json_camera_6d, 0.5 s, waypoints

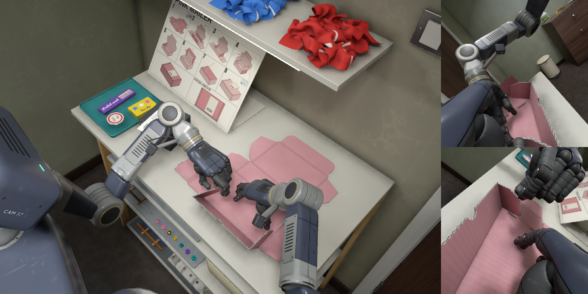R 87 176 1054, -5 63 78, -64 -61 46, 96, tips 15 -11 123, 23 106 124, 6 108 125, -10 40 66, -22 39 60. L -9 121 1015, 27 83 48, -64 -21 74, 29, tips 17 -16 107, 16 -77 107, 6 -43 74, -10 -40 66, -21 -39 60. Base. Camera 925, 4 -65 -76
{"right": {"position": [0.087, 0.176, 1.054], "rotation": [-0.766, 0.476, -0.433, -0.641, -0.615, 0.459], "gripper": 0.096, "thumb": [0.015, -0.011, 0.123], "index": [0.023, 0.106, 0.124], "middle": [0.006, 0.108, 0.125], "ring": [-0.010, 0.040, 0.066], "little": [-0.022, 0.039, 0.060]}, "left": {"position": [-0.009, 0.121, 1.015], "rotation": [-0.719, 0.509, -0.474, -0.638, -0.214, 0.739], "gripper": 0.029, "thumb": [0.017, -0.016, 0.107], "index": [0.016, -0.077, 0.107], "middle": [0.006, -0.043, 0.074], "ring": [-0.010, -0.040, 0.066], "little": [-0.021, -0.039, 0.060]}, "base": [0.000, 0.000, 0.000]}

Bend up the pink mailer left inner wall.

{"right": {"position": [0.088, 0.187, 1.064], "rotation": [-0.770, 0.463, -0.439, -0.638, -0.590, 0.495], "gripper": 0.087, "thumb": [0.016, -0.007, 0.124], "index": [0.023, 0.106, 0.124], "middle": [0.003, 0.097, 0.128], "ring": [-0.010, 0.040, 0.066], "little": [-0.021, 0.039, 0.060]}, "left": {"position": [-0.045, 0.035, 1.080], "rotation": [-0.695, 0.527, -0.489, -0.695, -0.319, 0.644], "gripper": 0.029, "thumb": [0.016, -0.016, 0.107], "index": [0.016, -0.077, 0.107], "middle": [0.006, -0.044, 0.075], "ring": [-0.010, -0.040, 0.066], "little": [-0.022, -0.039, 0.059]}, "base": [0.000, 0.000, 0.000]}
